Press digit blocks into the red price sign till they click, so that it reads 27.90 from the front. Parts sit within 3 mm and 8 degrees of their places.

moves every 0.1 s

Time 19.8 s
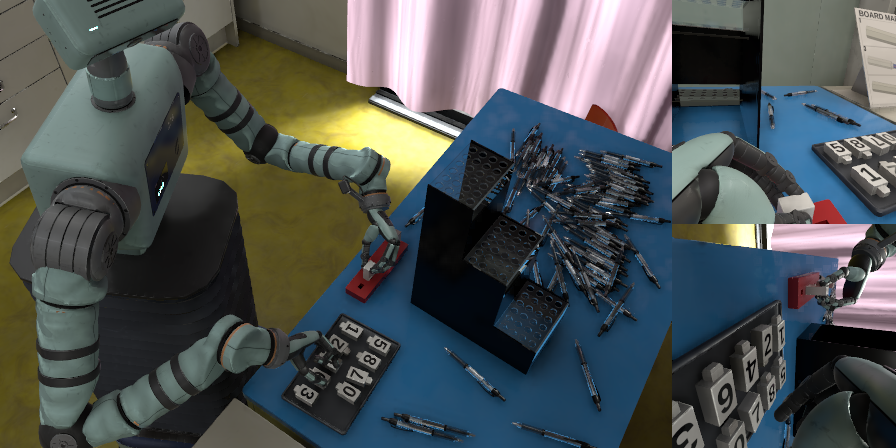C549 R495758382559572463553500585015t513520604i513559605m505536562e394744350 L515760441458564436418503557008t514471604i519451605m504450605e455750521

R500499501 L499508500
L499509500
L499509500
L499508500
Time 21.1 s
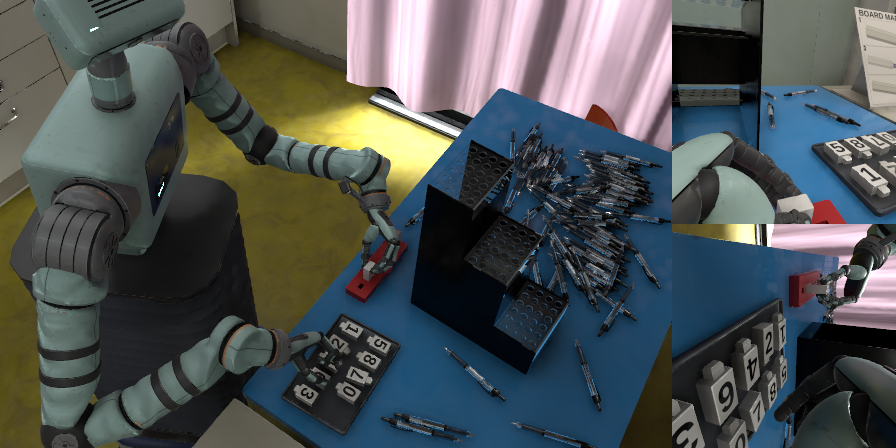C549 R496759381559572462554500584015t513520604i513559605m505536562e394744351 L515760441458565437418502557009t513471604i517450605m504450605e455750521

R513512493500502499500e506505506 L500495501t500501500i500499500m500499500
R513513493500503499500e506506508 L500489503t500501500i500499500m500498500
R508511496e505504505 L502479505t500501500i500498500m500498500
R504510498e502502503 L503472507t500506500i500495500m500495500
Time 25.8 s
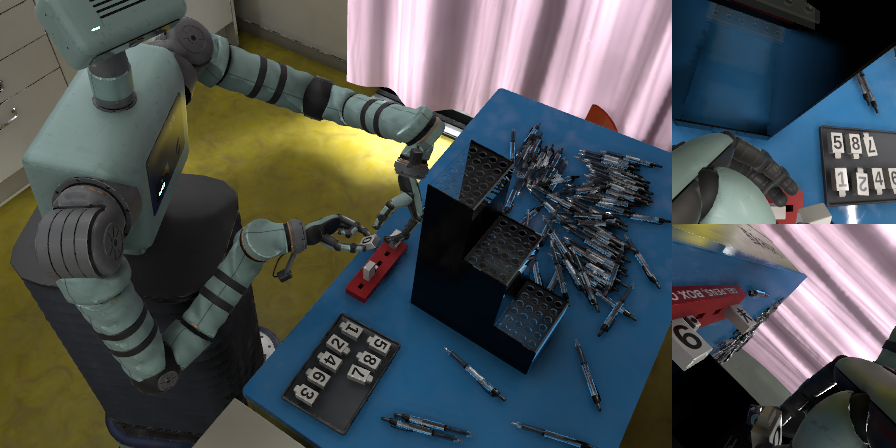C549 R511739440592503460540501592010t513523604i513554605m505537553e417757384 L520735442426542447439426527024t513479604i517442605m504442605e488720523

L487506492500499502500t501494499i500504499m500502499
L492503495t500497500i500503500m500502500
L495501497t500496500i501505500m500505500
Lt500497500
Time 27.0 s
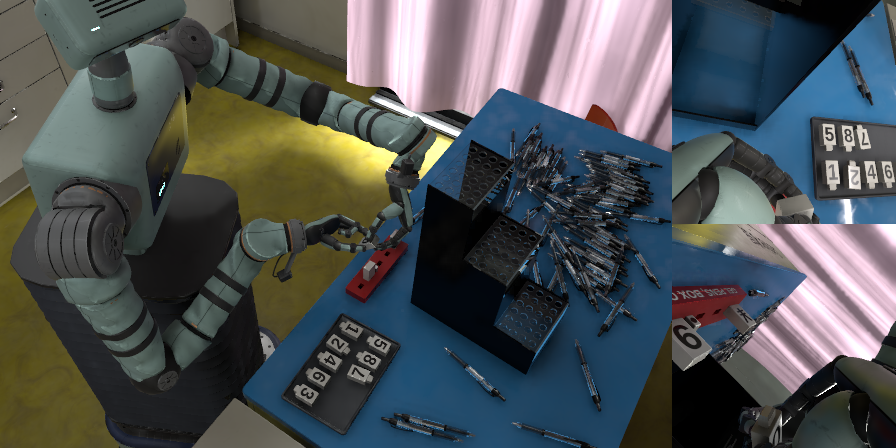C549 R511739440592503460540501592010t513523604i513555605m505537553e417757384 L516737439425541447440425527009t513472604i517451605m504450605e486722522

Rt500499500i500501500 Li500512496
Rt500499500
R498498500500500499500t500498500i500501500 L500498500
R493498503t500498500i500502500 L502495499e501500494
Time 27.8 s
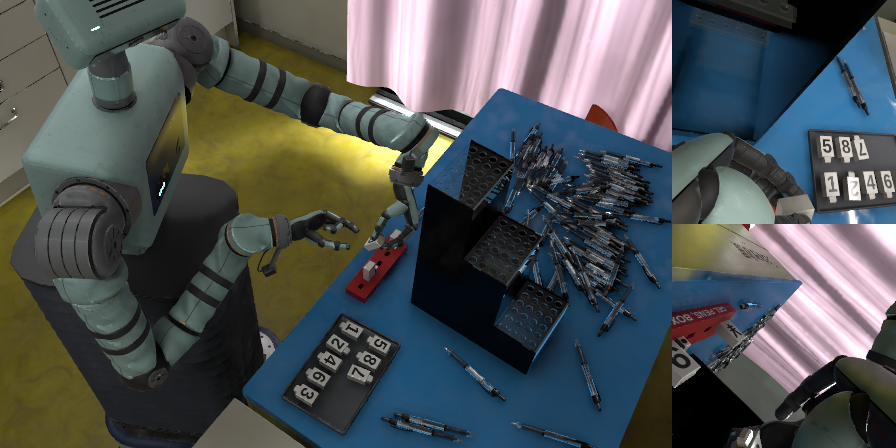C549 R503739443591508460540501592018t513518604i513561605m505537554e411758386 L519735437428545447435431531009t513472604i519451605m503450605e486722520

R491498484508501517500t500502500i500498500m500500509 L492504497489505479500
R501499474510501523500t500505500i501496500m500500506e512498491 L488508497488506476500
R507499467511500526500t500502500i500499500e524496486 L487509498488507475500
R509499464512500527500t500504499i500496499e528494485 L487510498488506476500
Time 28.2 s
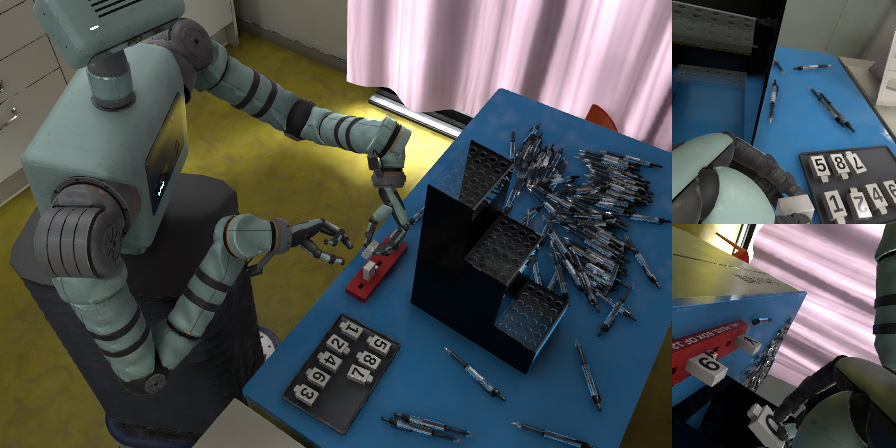C549 R502740432583542463540501592014t513521604i513558605m506536562e414757383 L515739436441559444420465548009t513472604i519451605m503450605e476735522

R509499465512500527500t500499500i499500500e529493490 L487511497488506477500
R510498465512500528500e529492496 L489512498490505481500
R510499465512500528500e531490495 L491514499493504486500
R510500465511500528500i500501500e533487487 L494513500496502492500
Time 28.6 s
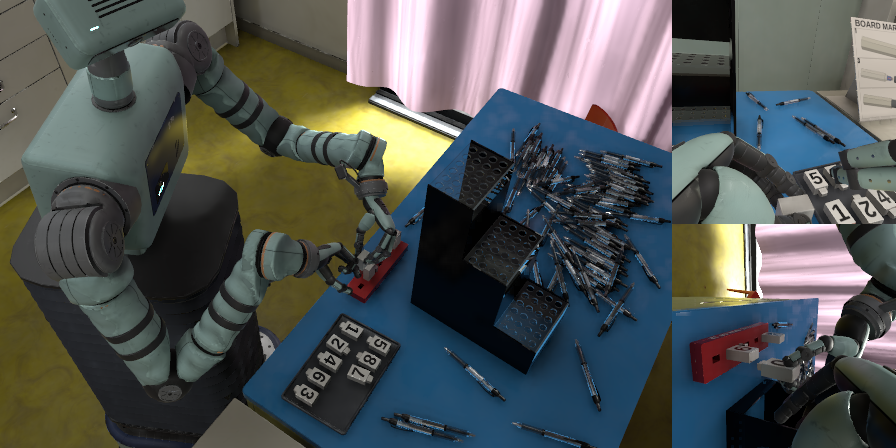C549 R506742417558578475539500592014t513520604i512558605m506536562e426754378 L511745435455565439418497557009t513472604i519451605m503450605e462746522

R511501464511501528500e534482477 L498510500498501497500
R512501464512501528500e531477469
R511501464512500528500e527473465 L499500500
R511500464512500528500e524470466
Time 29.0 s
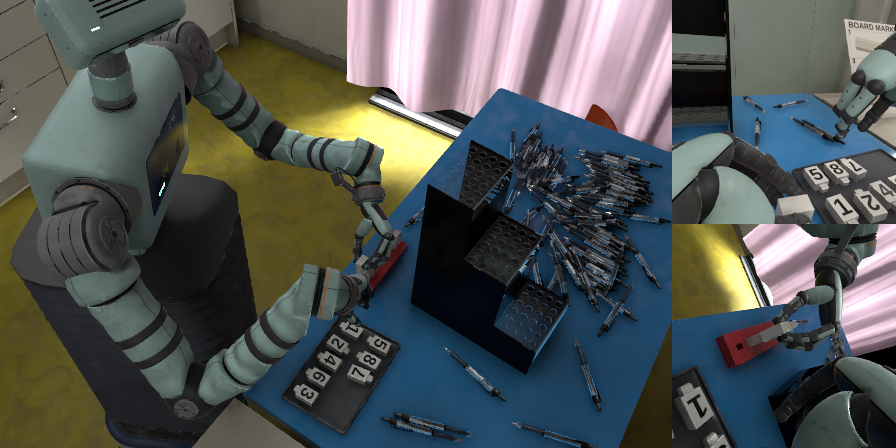C549 R510744401520598491539501592015t513520604i513559605m506536562e440744365 L511748435456565438418500557009t513472604i519451605m503450605e460747521

R510501464512501527500e522469470
R509504466511501525500e519472476 Lt503484494i498512495
R508508471510500522500e517476484
R505515480507500516500e511487495
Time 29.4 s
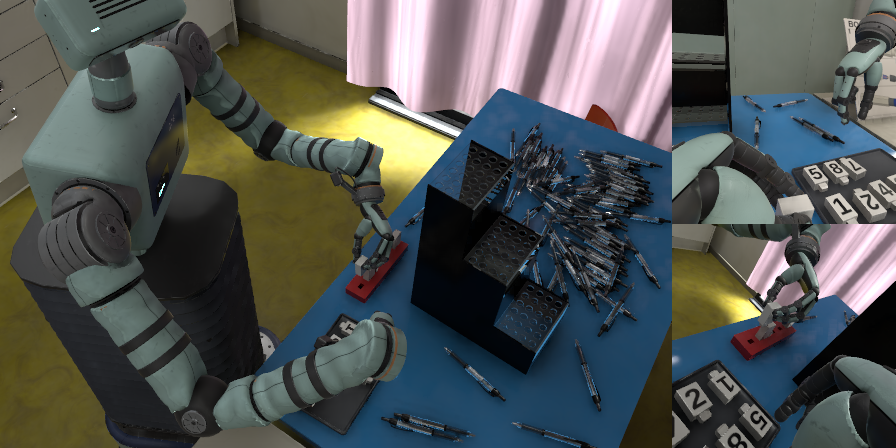C549 R513746386481598508540500592015t513520604i513559605m506536562e448731354 L511748435456565438418500557009t513472604i518451605m503450605e460747522

R501521489504500509500
R499519496501500504500
R498513500
R498507502
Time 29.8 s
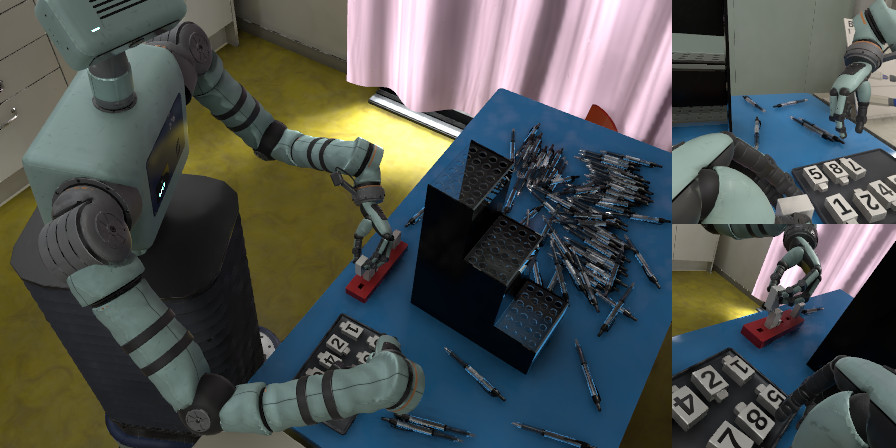C549 R513754383472595512540500592015t513520604i513559605m506536562e448732355 L511748435456565438418500557009t513472604i518451605m503450605e460747522

hold
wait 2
L499499500
hold
R499498502
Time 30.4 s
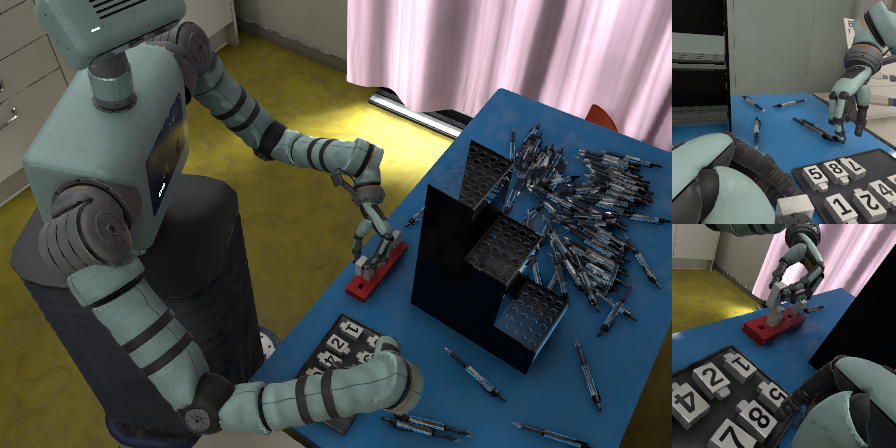C549 R513755383472595512540500592015t513520604i513559605m506536562e448732356 L511748435456565438418500557009t513472604i518451605m503450605e460747521

hold
hold
hold
L499504501497499502500
L499511502494498503500
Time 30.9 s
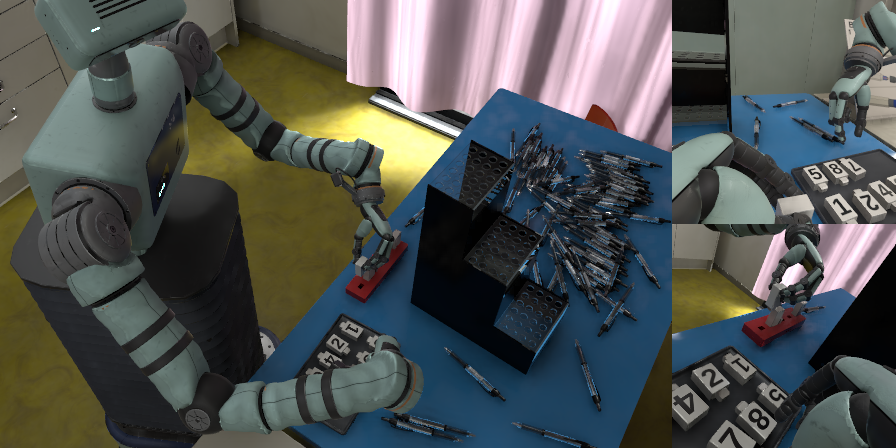C549 R513755383472595512540500592015t513520604i513559605m506536562e448732356 L511749435456564437418500557009t513472604i518451605m503450605e459748521

L499516502495498502500
L499519501
L499516500
R499498500 L499512500
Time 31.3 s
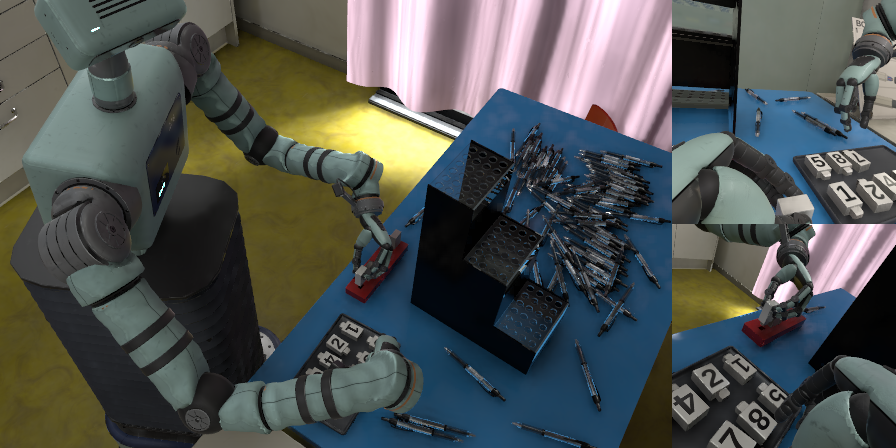C549 R513755383472595512540500592015t513520604i513559605m506536562e448732356 L511757435456560433417500556009t513472604i518451605m503450605e454751520

L499508501
L499505501500499500500e497502495
hold
hold
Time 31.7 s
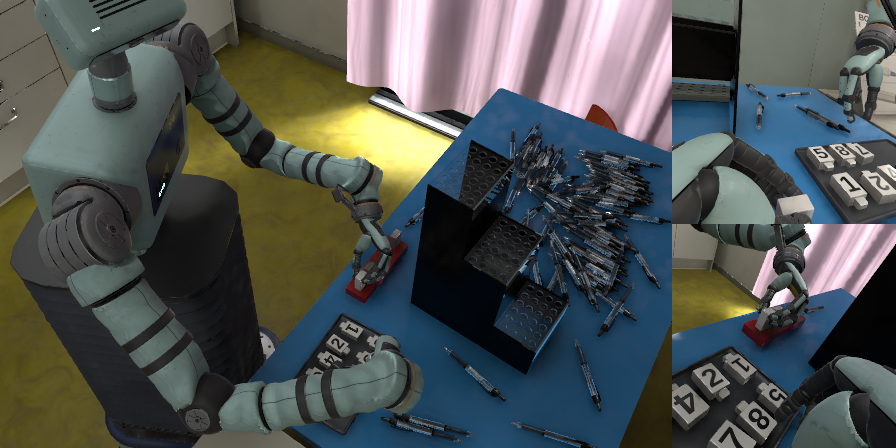C549 R513755383472595512540500592015t513520604i513559605m506536562e448732356 L511760435456560433417500555009t513472604i518451605m503450605e453751519

R499498501
hold
hold
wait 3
L500498502
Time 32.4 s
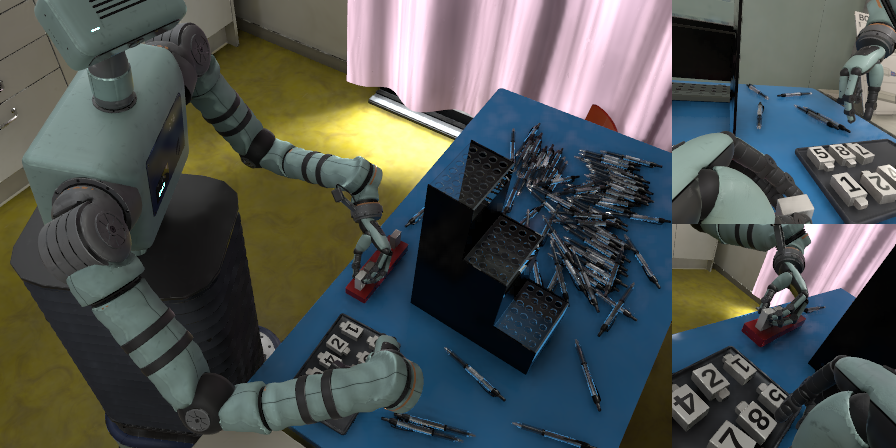C549 R513755383472595512540500592015t513520604i513559605m506536562e448732356 L511760435456560433416500555009t513472604i518451605m503450605e453751519

hold
L499499501
hold
Lt504475490i499518492m500509496
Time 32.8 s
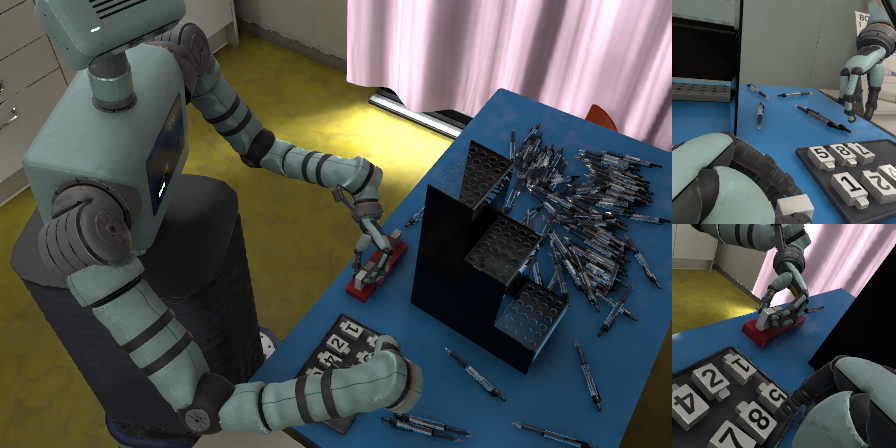C549 R513755383472595512540500592015t513520604i513559605m506536562e448732356 L511760435456560433416500555009t513472604i518451605m503450605e453751520

L499500501t505469484i498522488m501512494
L499503501t505468483i500523488
L499505501t505468483e502499503
L499506501i499523488e504498506
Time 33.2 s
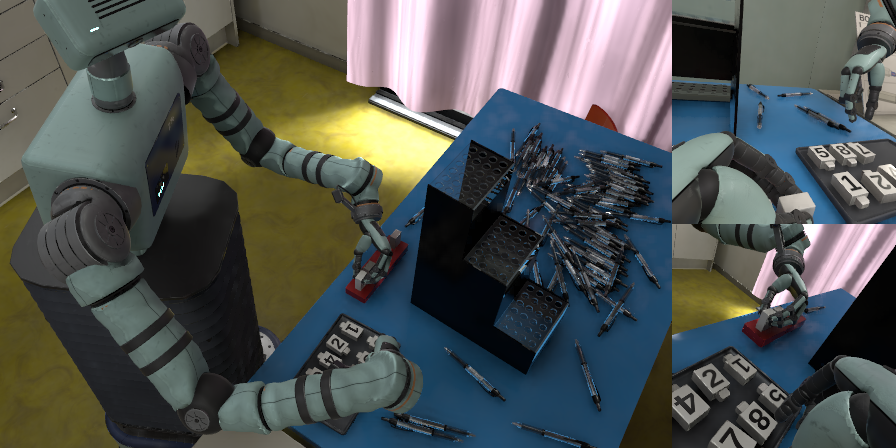C549 R513755383472595512540500592015t513520604i513559605m506536562e448732356 L511761435456560433416501555007t515471604i518452605m505451605e453751520

L499508501e503498505
L499509501e502499503
hold
L499504501
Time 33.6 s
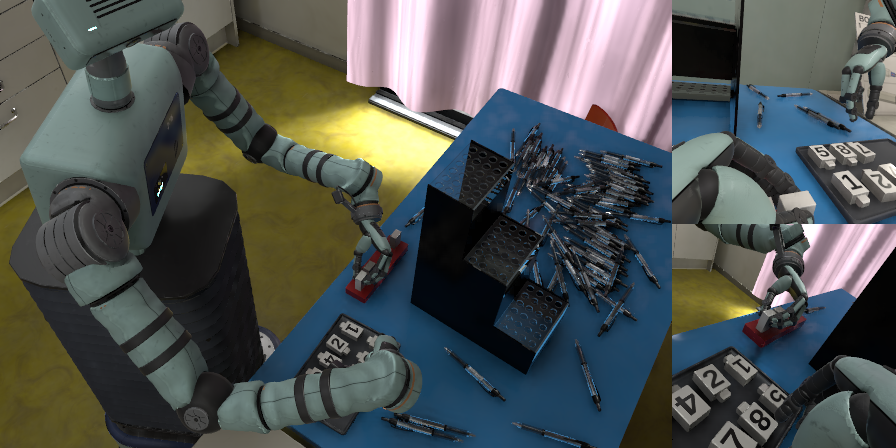C549 R513755383472595512540500592015t513520604i513559605m506536562e448732356 L511761435456559432416501555007t516471604i518451605m505451605e454750522

L499498501
L499496501
hold
hold
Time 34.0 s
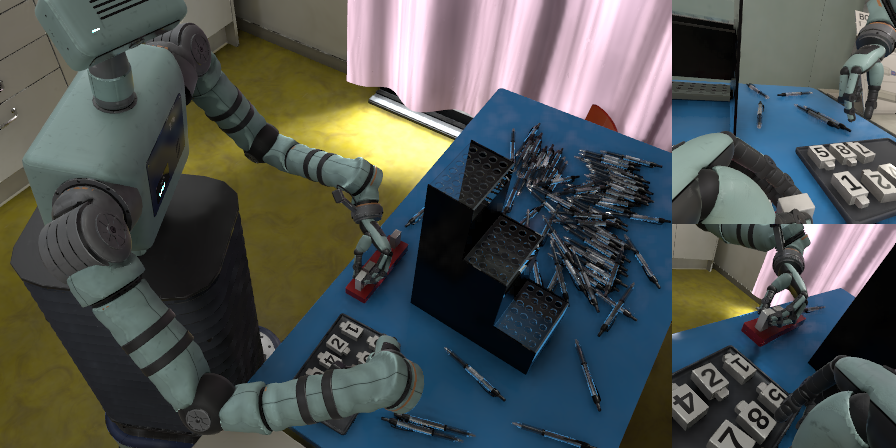C549 R513755383472595512540500592015t513520604i513559605m506536562e448732356 L511760435456560433416500555008t514471604i517452605m505451605e454750522

R495505503497501501500 Lt503474489i499518492m499509496
R493513505495501502500 Lt501491497i500506498m500503499
R493517506493501502500 L500494502t500501500i499500500m501500500
R493518505493501502500 L500489503t500501500i498499500m501499500
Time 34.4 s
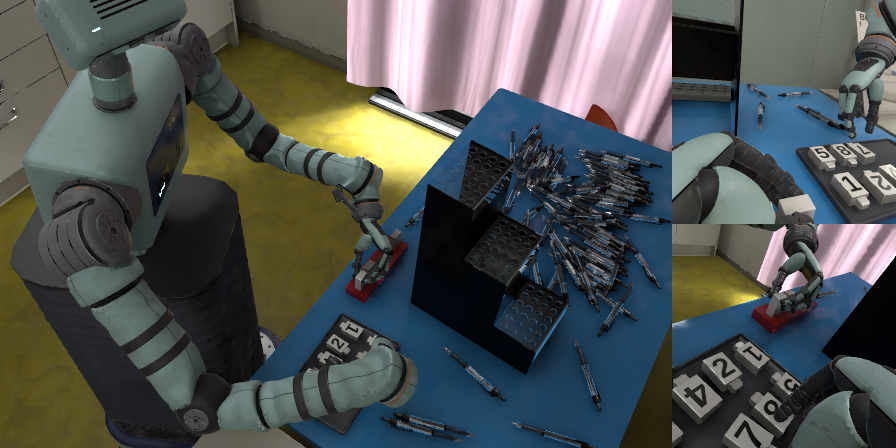C549 R511762385470595504541509591015t513520604i513559605m506536562e446735357 L511759435456560433416500555011t514474604i518450606m505450605e455750523

R494514503496501501500 L502480506t500501500i499498500m500498500
R497508502e499505508 L503474508499499501500t501501499i499498499m500498499
R500503502e502503507 L503474509498497505500t500505500i499494500m500495500
R500500502 L504478511497493509500t499506500i500493500m499494500
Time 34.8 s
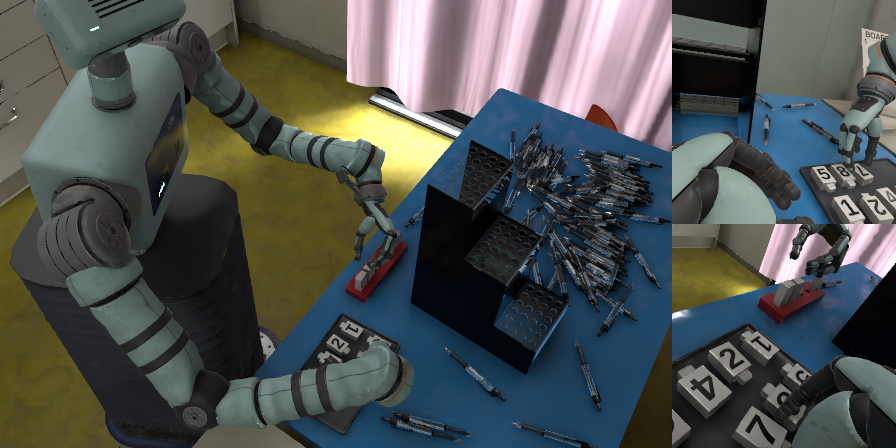C549 R510765385469595503542511590015t513520604i513559605m506536562e445737359 L513749439456556430414497552018t514477604i517446605m505446605e458748526

R500499503 L504485512494488513500
R500498503 L503491512492485516500t499502500
L501494511493485516500m499499500
L501495510493486516500e486507499
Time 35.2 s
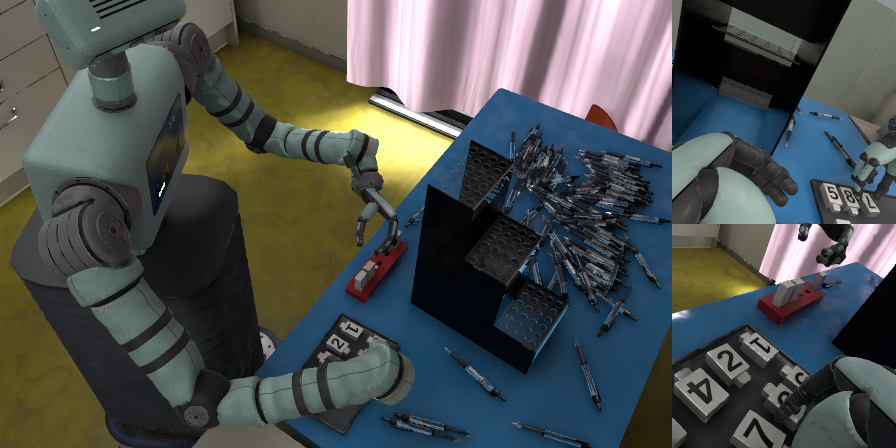C549 R510765386469595503542511590015t513520604i513559605m506536562e446737360 L514745443462539416408480533025t513480604i517442605m504442605e454749529

R498500499504500499500 L500496507494489512500
R498501497507500497500 L500498504497492508500
R498503498507500496500
R498505499505500497500 L499498501
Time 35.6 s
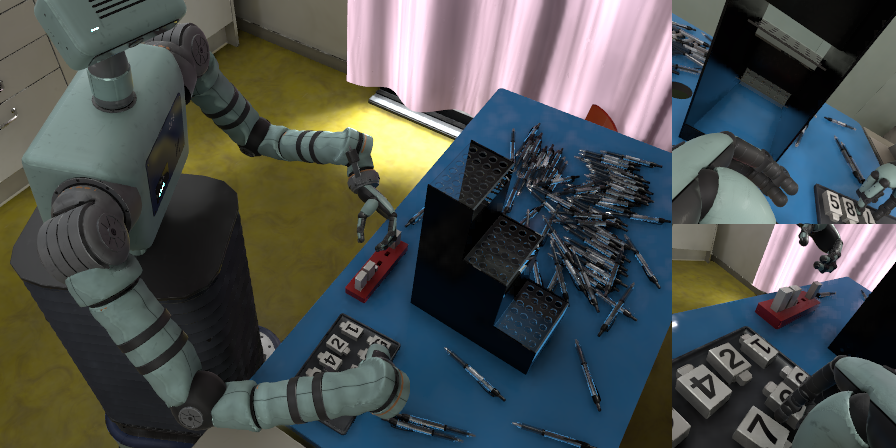C549 R510767386473596511542501591015t513520604i513559605m506536562e443739360 L515744444466531411408471525025t513480604i517442605m504442605e450751529

R499503500503500499500
L499499501499500500500
hold
hold
L499498500
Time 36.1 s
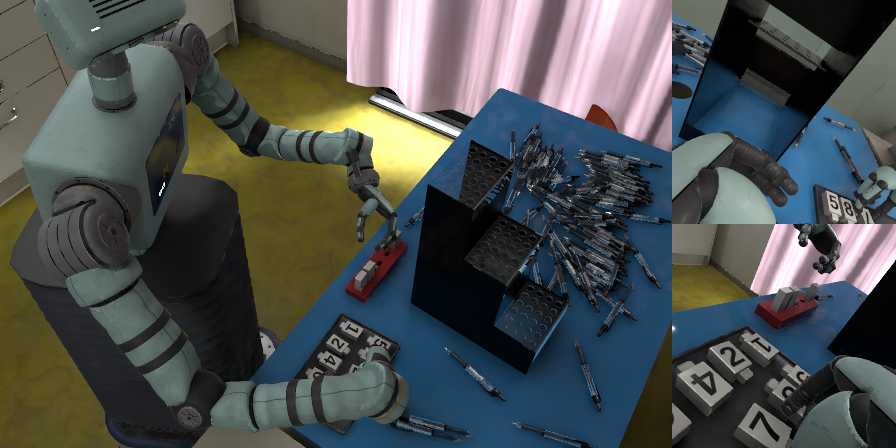C549 R510768386473596513542499591015t513520604i513559605m506536562e443739361 L515744445466530411408471525025t513480604i517442605m504442605e450751529

R499498500e500492487
Re499482472
Re500475468
Re501472470
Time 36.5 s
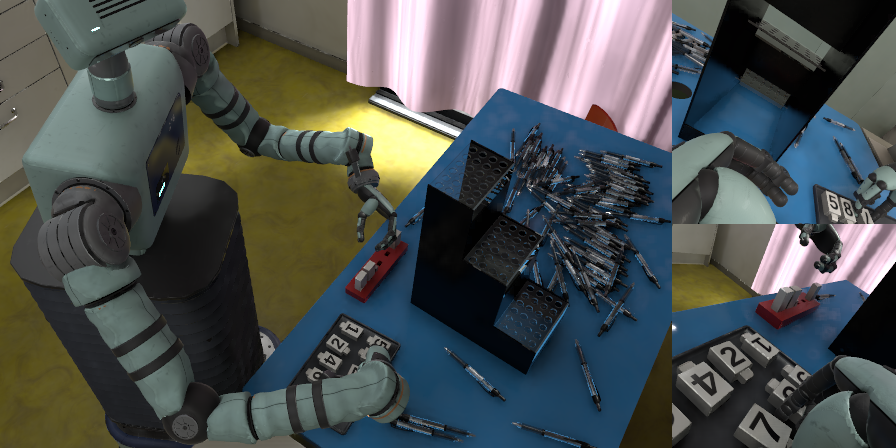C549 R510768386473596512541500591015t513520604i513559605m506536562e442733351 L515744444466531411408471525025t513480604i517442605m504442605e450751529

Re503470473
Re505469476
Re507468480
Re509467484
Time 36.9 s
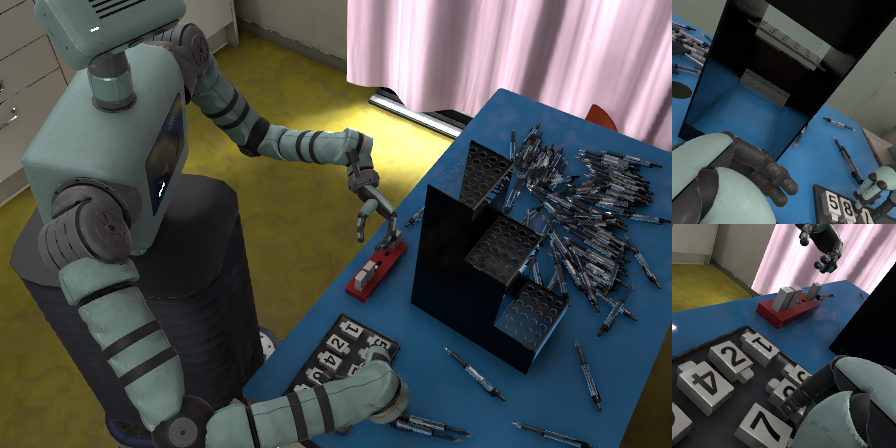C549 R510768386473596512541500591015t513520604i513559605m506536562e444719340 L515744444466531411408471525025t513480604i517442605m504442605e450751529

Re510467487
R499498500e511468491
Rt500501500i500499500e512470494
Rt500504500i500496500
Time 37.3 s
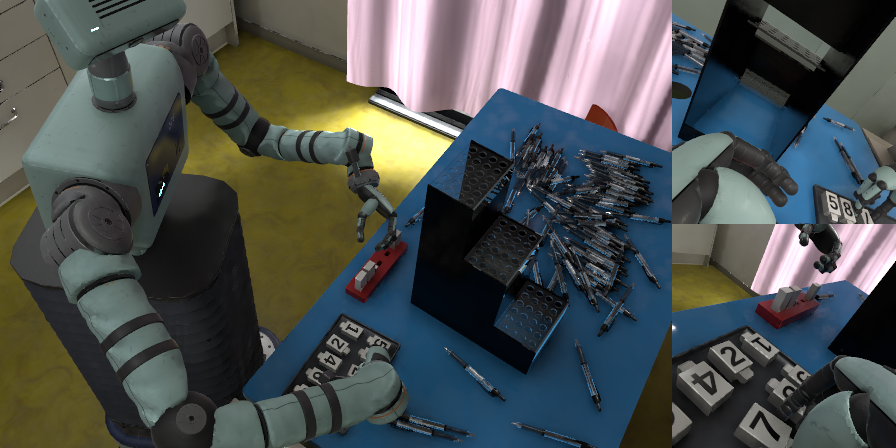C549 R510768386473596513542500591015t513520604i513559605m506536562e448705335 L515744444466531411408471525025t513480604i517442605m504442605e450751529

hold
Rt500504500i500496500
Rt500502500i501498500
R499495501t500508498i501491498m500500498
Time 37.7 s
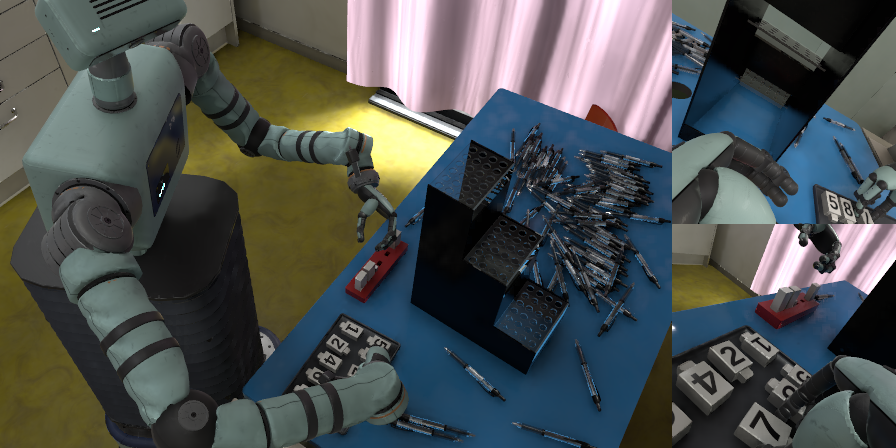C549 R510768385473596513542499591011t513522605i513557605m506536562e449704335 L515744444466531411408471525025t513480604i517442605m504442605e450751529

R499490501t501515495i502485495m500500497
R499484504501503499500t501516495i502484495
R500479508502508499500t502517495i503483494m500500497
R501480515505514498500
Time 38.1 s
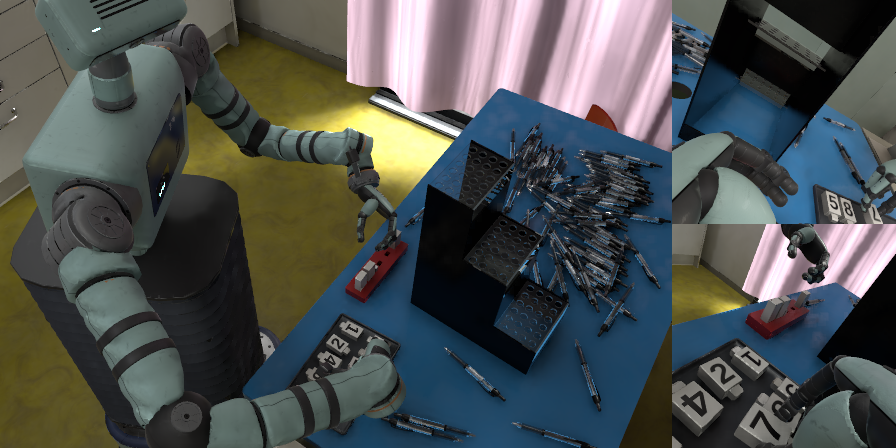C549 R510762387475596516547498588009t513524604i513555605m506536559e447701333 L515744444466531411408471525025t513480604i517442605m504442605e450751529

R501484521507519496500m500500497
R501486525507523496500t501517495
R502486527508526495500
R502488526508525495500m500500497e496487495
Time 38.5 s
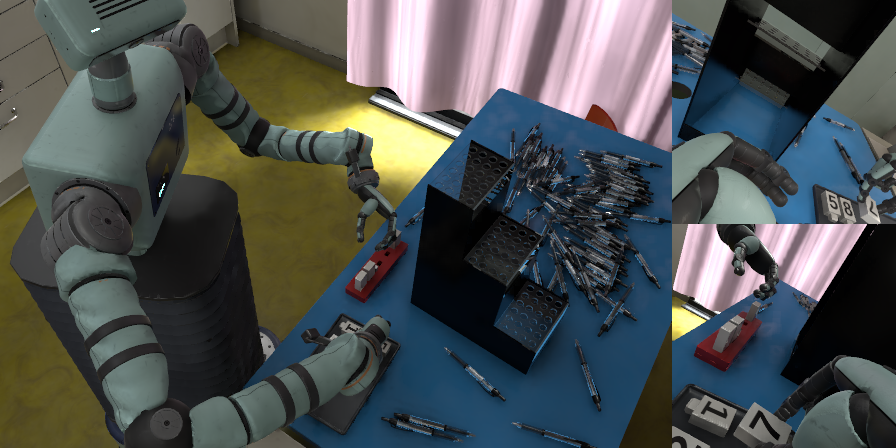C549 R512756398489594531573486567009t513524604i513555605m506536556e442698329 L515744444466531411408471525025t513480604i517442605m504442605e450751529

R501489524508522496500e501487498
R499489526508520496500e496511501 L500499502500499501500
R499488530508522495500e487546506 L500498503499496504500
R501487530509525494500m500501499 L500497505496492508500
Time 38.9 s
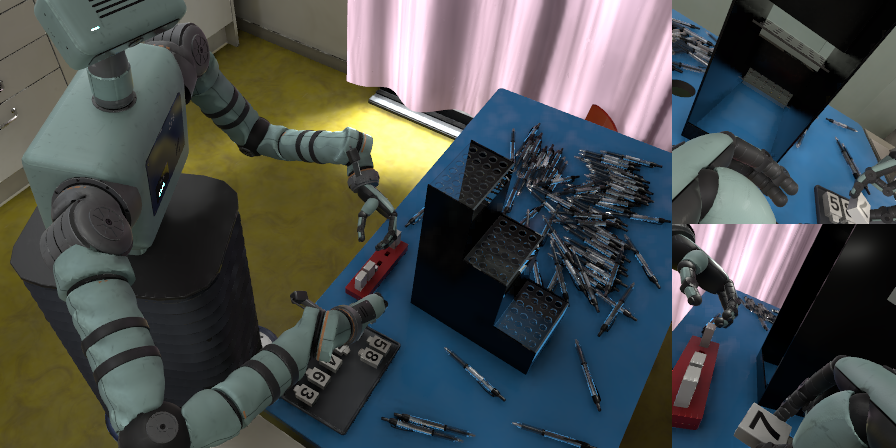C549 R513751410507590543589475537009t513524604i513555605m506536554e439703330 L515744445468529410408469523025t513480604i517442605m504442605e450751529

R503487528509527494500 L500496508494488513500
R503487528509528494500 L500495510493484517500
R502487529508528494500 L500494511491482520500
R501487529508528495500 L501494512491481521500
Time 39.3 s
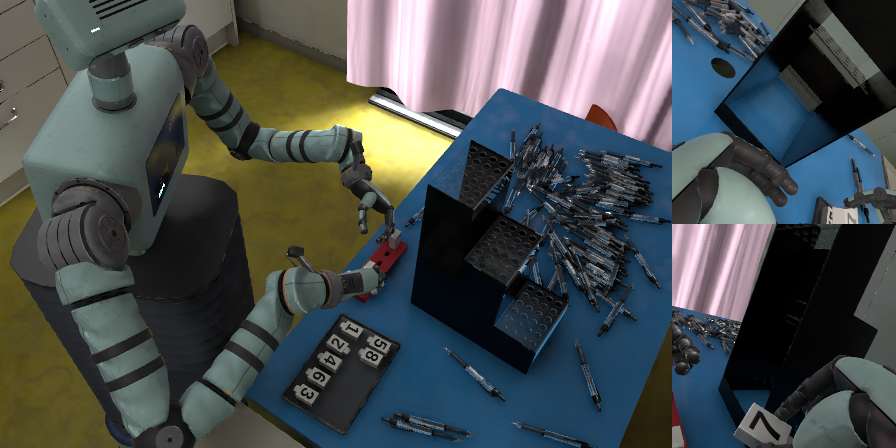C549 R515745423533582547594465496010t513524604i513555605m506537553e435733345 L516742449484513402415448507025t513480604i517442605m504442605e444754528

R502488530508527495500 L501495511491481521500
R502489530508526495500 L500494510491481520500e488503495
R501489529508526495500e497529571 L500494509492481519500e492502498
R500490526506523496500e501516559 L500495508493484517500e494502494
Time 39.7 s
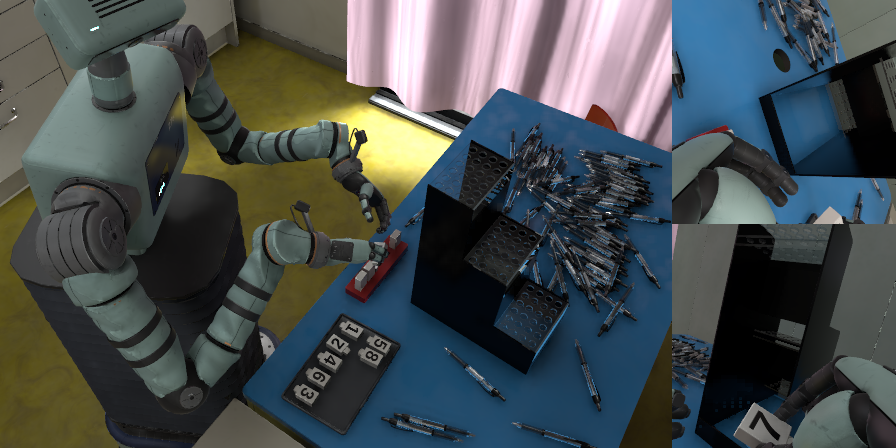C549 R517740435556573539581462455010t513524604i513555605m506537553e433751375 L518740453512499401436424493025t513480604i517442605m504442605e438755526

R500493519504516497500 L500495506495489512500e497502495
R500495511502509498500t503517495 L500496503497493507500e501500501
R499498505501504499500 L499498500499497504500e502499503
hold
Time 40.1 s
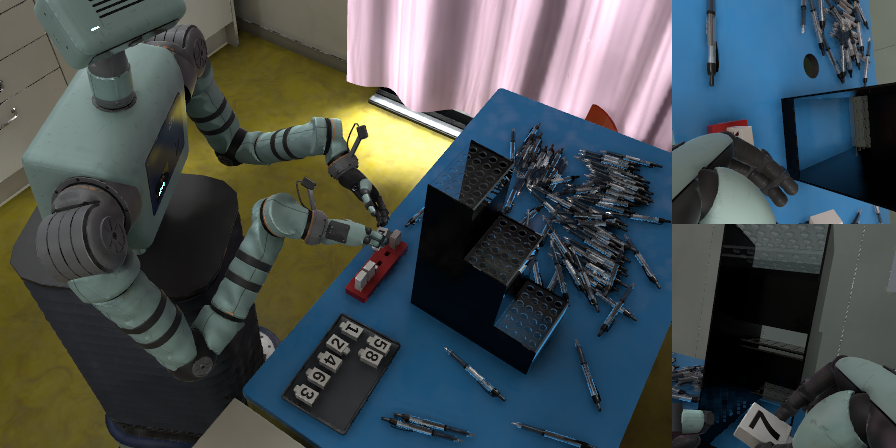C549 R518738441564569533571462441010t513524604i513555605m506537553e433753388 L518739455524496403448415490025t513480604i517442605m504442605e437756526

hold
R499499499
hold
hold
R499499499
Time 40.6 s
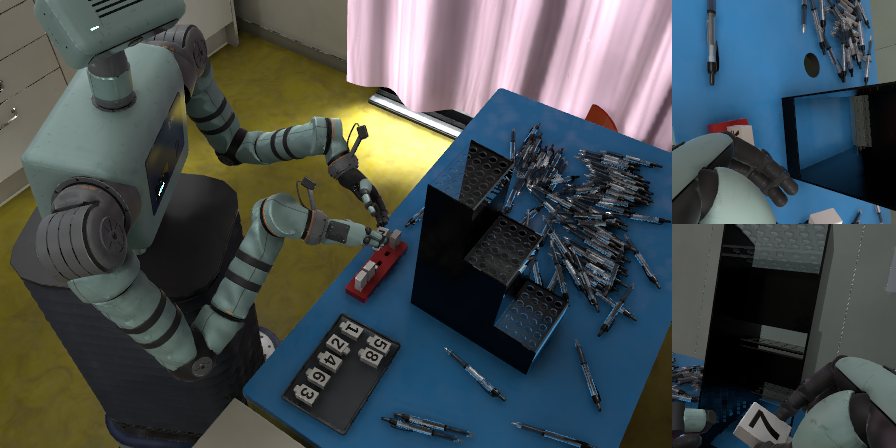C549 R518738440564570533571462441010t514524604i513555605m506537553e433753388 L518738455524497403448415490025t513480604i517442605m504442605e438756526

R499499498 L499498499
hold
L499499499
hold
hold
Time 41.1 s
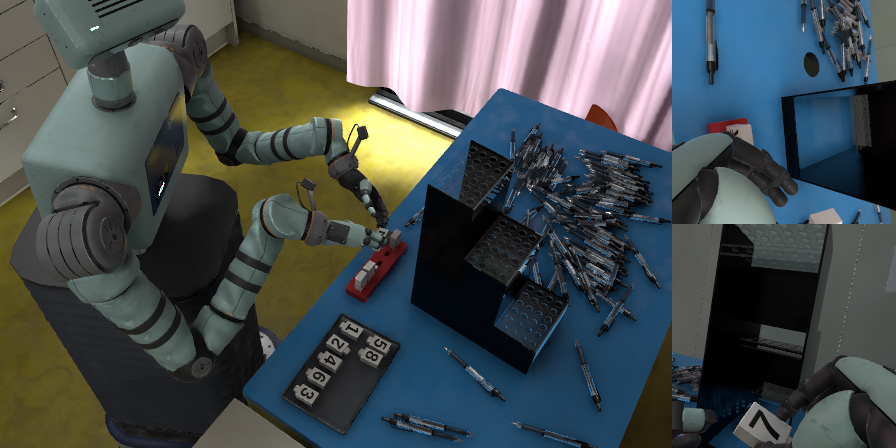C549 R518738440564570533571462441010t514524604i513555605m506537553e433753387 L518739455524497403448415490025t513480604i517442605m504442605e438756525

L501498495499500500500
L503498488e509499497
L503498483e514496501
L503499481499501501500t500499500i500502500m500501500e513496498
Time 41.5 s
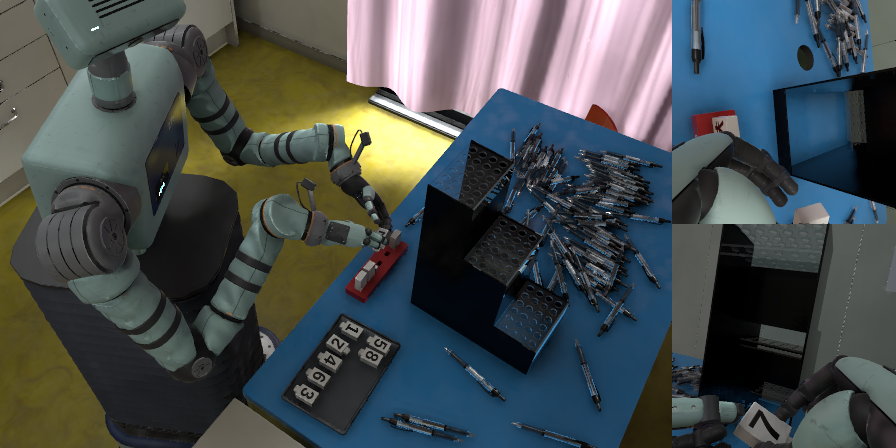C549 R518738440564570533571462441010t514524604i513555605m506537553e433753387 L520738449524496403448415491025t513480604i517442605m504442605e441755525

L503499485t500498500
R499499500 L501498490t500493499i500505499m500502500
L500498494t500497500i500504500m500503500
L500498497t500497500i500504500m500504500
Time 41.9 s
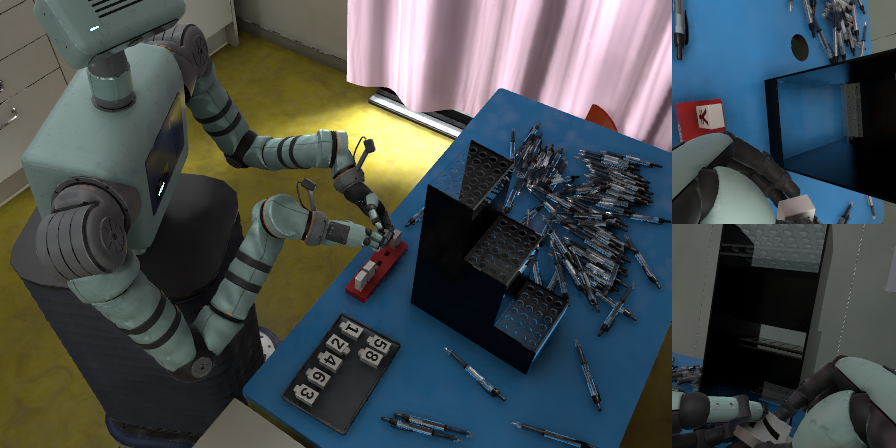C549 R518738440564570533571462441010t514524604i513555605m506537553e433753387 L521738445523495403448415492017t513475604i517447605m504445605e443754522

Lt500498501i500504500m500505500
Li500505500m500505500
Lt500497500i500504500m500505500
Lt500501500i500499500m500505500
Lt500497499i500502499m500500499
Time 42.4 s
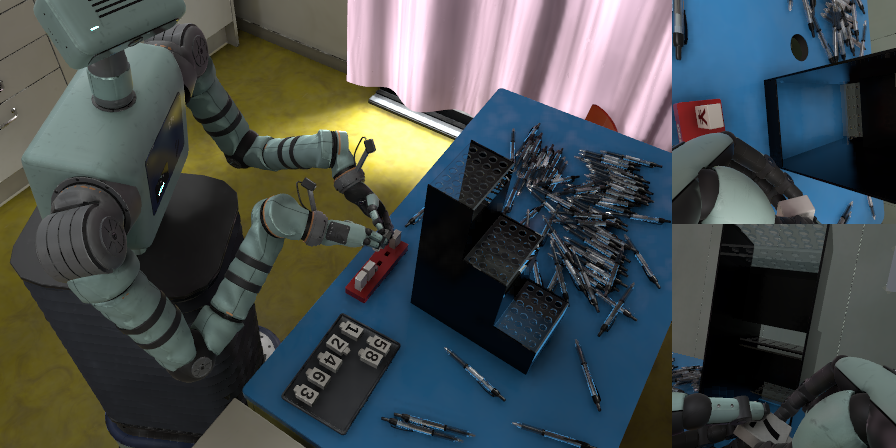C549 R518738440564570533571462441010t514524604i513555605m506537553e433753387 L521738445523495403448415492012t513475605i517450605m504451606e444754522

Lt501489497i500507498m500502499
Lt501483495i500511497m500504498
Lt501482494i499512496m500506498
Li499512495m500506497
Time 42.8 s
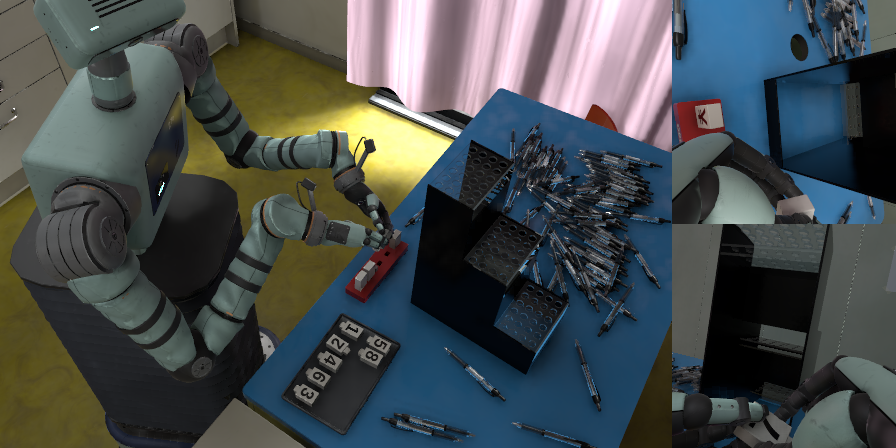C549 R518738440564570533571462441010t514524604i513555605m506537553e433753387 L521738445523495403448415492009t513473604i517451606m504451605e444754522

Lt502482494m500506497
hold
hold
Rt500511497i501490497
Rt500502500i500498500
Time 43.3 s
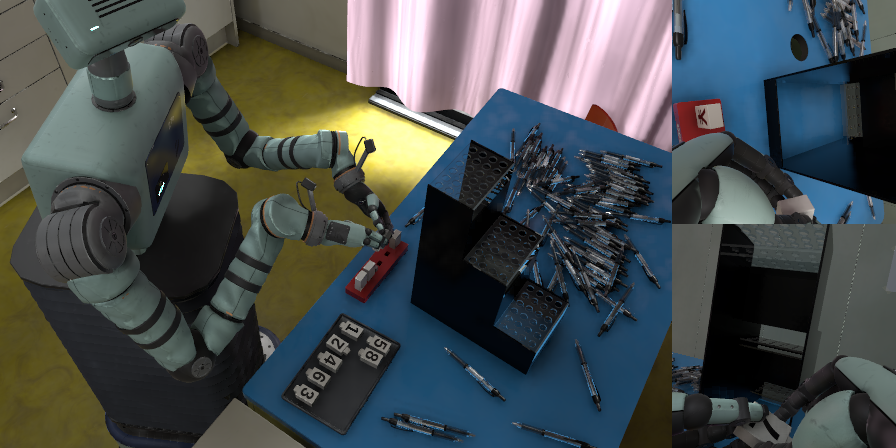C549 R518738440564570533571462441010t514524604i513555605m506537553e433753387 L521738445523495403448415492009t513473604i517451605m503451605e444754522

Rt500499500i500501500
R498498499t500499500i500501500
R495494498t500498500i500502500 L501497503
R491490495t500498500i500502500 L503495507501501499500
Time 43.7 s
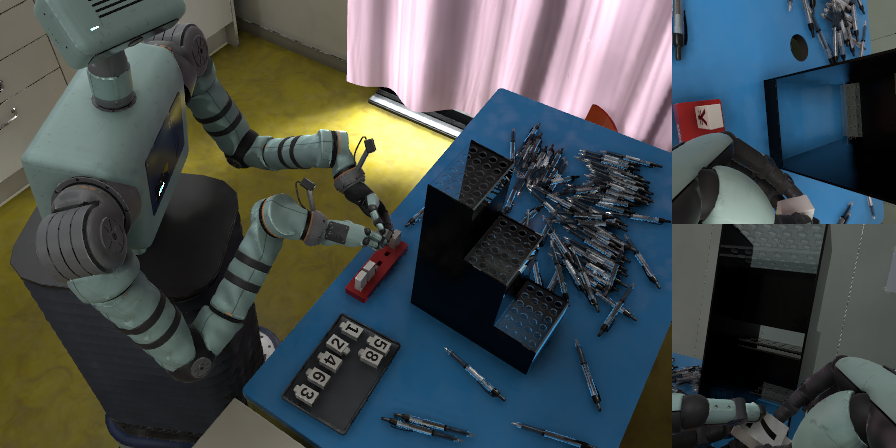C549 R517737440564570533571462441013t514521605i513557605m506537553e433753387 L521738445523495403448415492009t513472604i517451605m503451605e444754522

R487487489500496501500t500495500i501505500m500499503e499499487 L505494511502504496500
R486487484500491503500t499496500i500504500m500499506e500497473 L506494511503507493500
R490494478501484505500m500499506e498491456 L504497507505511489500
R494502475501478506500t499502500i499498500m500500507e498482439 L501500503507514484500
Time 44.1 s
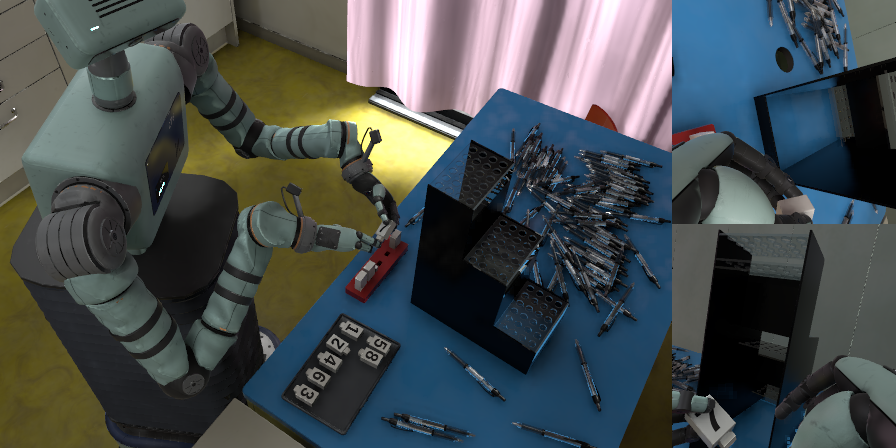C549 R512734433556572542580466451019t513517605i513561605m506536558e431751376 L523737450512498401439421494009t513472604i517451605m503451605e448752529

R497506473501474507500t500507499i500495499m500500504 L500501501508516481500
R499508472501472508500t500502500i500498500 L500502500509518481500
R500509472501471508500i500499500 L499502499509518481500
R500509473502471509500 L499501500508518481500
